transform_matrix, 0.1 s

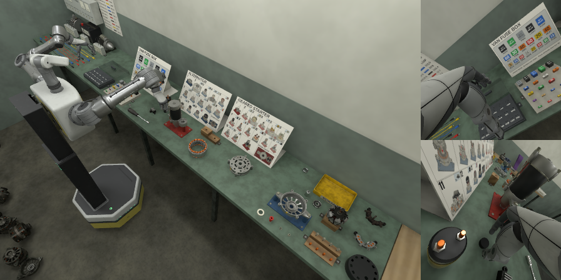R 619 -173 33, 0 0 -100, -17 -99 0, 24, tips 14 23 134, 17 78 135, 7 47 81, -11 43 72. L 431 457 305, 0 0 -100, -100 0 0, 104, tips 9 10 133, 25 -112 135, 6 -113 135, -11 -113 131. Base. Camera -172 -1344 1254, 49 43 -76, 67 -74 2
right matrix: 0.985 -0.172 -0.002 0.619 -0.172 -0.985 0.001 -0.173 -0.002 0.000 -1.000 0.033; gripper: 0.024; thumb: 0.014 0.023 0.134; index: 0.017 0.078 0.135; middle: 0.007 0.047 0.081; ring: -0.011 0.043 0.072
left matrix: 0.001 -1.000 0.004 0.431 -1.000 -0.001 -0.001 0.457 0.001 -0.004 -1.000 0.305; gripper: 0.104; thumb: 0.009 0.010 0.133; index: 0.025 -0.112 0.135; middle: 0.006 -0.113 0.135; ring: -0.011 -0.113 0.131
base: 0.000 0.000 0.000

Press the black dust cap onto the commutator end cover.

right matrix: 0.985 -0.172 0.000 0.621 -0.172 -0.985 0.000 -0.173 0.000 0.000 -1.000 0.019; thumb: 0.014 0.022 0.134; index: 0.016 0.079 0.136
left matrix: 0.001 -1.000 0.003 0.432 -1.000 -0.001 0.001 0.457 -0.001 -0.003 -1.000 0.305
